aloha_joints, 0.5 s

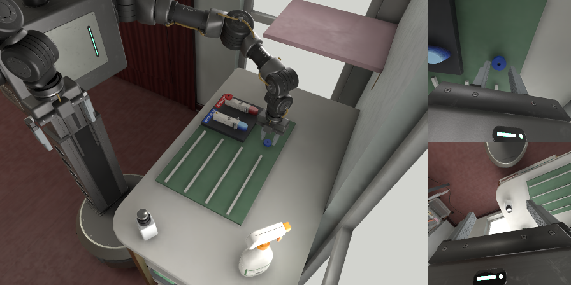R joints 133 28 -94 138 -70 37 -154, 340 -160 405, 0 0 -100, 0 100 0, 110. L joints 79 36 -103 54 -69 4 26, 607 420 48, 0 0 -100, 100 9 0, 40. Torso joints 902. Base. Camera 908 -328 952, -39 51 -77, 78 63 2
[1.382, 0.620, -1.800, 0.944, -1.204, 0.070, 0.446, 0.36, 2.325, 0.483, -1.645, 2.409, -1.220, 0.645, -2.694, 1.00, 0.902, 0.000, 0.000, 0.000]

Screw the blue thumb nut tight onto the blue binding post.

[1.355, 0.613, -1.803, 0.918, -1.179, 0.070, 0.434, 0.36, 2.324, 0.483, -1.646, 2.408, -1.220, 0.645, -2.695, 1.00, 0.902, 0.000, 0.000, 0.000]
